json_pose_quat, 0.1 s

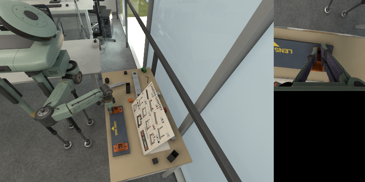R 490 -211 39, 1 0 -100, -19 98 -1, 9. Base. Camera 587 -794 939, 12 64 -76, 99 -14 4
{"arm": {"position": [0.490, -0.211, 0.039], "rotation": [0.003, -0.095, 0.995, -0.002], "gripper": 0.009}, "base": [0.000, 0.000, 0.000]}

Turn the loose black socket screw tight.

{"arm": {"position": [0.490, -0.211, 0.040], "rotation": [0.002, -0.052, 0.999, -0.003], "gripper": 0.024}}
